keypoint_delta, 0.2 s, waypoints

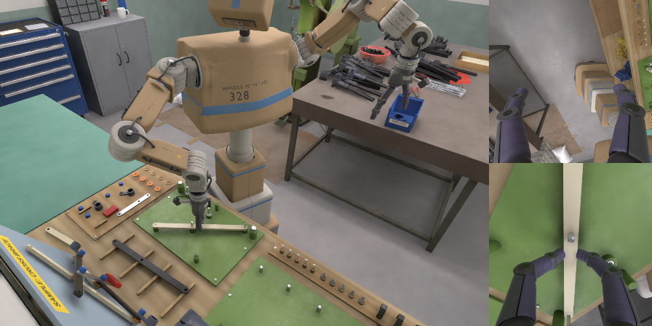R -135 869 742, -1 100 0, 1 0 100, 12, tips 0 -15 145, 0 14 146. L 490 466 900, 0 100 0, -87 0 -49, 126, tips 0 75 146, 0 -74 147. Base. Camera 900, 2 61 79, 100 -3 0

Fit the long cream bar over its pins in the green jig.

R500504500500501512500501487t500538474i500449457 L500500500500500501500500501 B500500500
